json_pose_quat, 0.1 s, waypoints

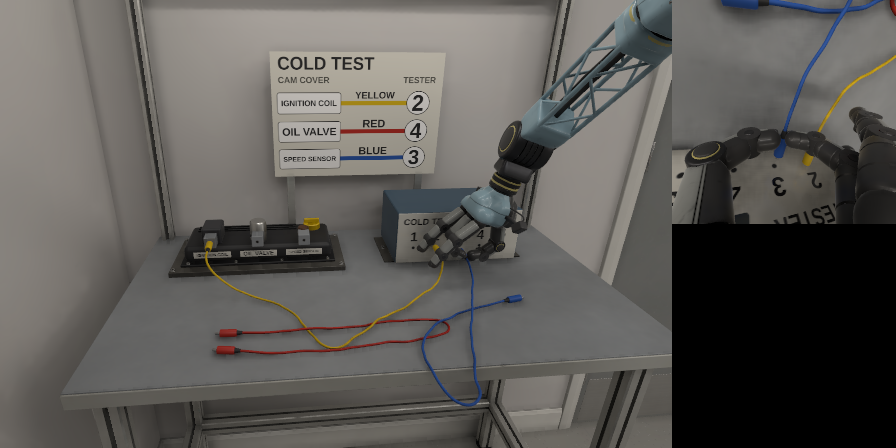R 753 -348 41, 22 23 -95, 25 92 29, 4, tips 0 -16 158, 30 94 177, 0 11 160, -30 94 177. Camera 162 384 498, 77 -50 -39, -54 -84 1
{"arm": {"position": [0.753, -0.348, 0.041], "rotation": [0.092, 0.143, 0.976, 0.134], "gripper": 0.004, "thumb": [0.000, -0.016, 0.158], "index": [0.030, 0.094, 0.177], "middle": [0.000, 0.011, 0.160], "ring": [-0.030, 0.094, 0.177]}}

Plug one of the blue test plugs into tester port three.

{"arm": {"position": [0.761, -0.351, 0.040], "rotation": [0.090, 0.145, 0.976, 0.135], "gripper": 0.000, "thumb": [0.000, -0.008, 0.152], "middle": [0.000, -0.002, 0.153]}}
